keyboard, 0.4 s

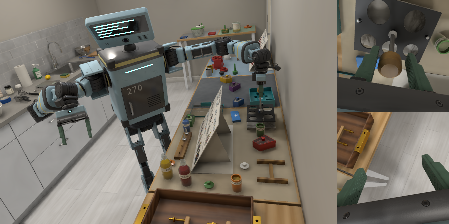R -451 483 844, 16 77 -62, -96 -1 -27, 90. L 407 633 1303, -2 100 3, -28 3 -96, 43. Base. Camera 1682, -8 45 89, 98 17 0

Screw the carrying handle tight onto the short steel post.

L> i1 q47 l1
